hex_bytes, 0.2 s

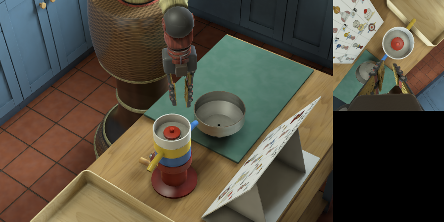R -5 1148 1181, 0 100 0, -99 0 -12, 27. Camera 1444, -3 71 70, 100 4 0

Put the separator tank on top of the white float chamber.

63C7118EE800800800CBE
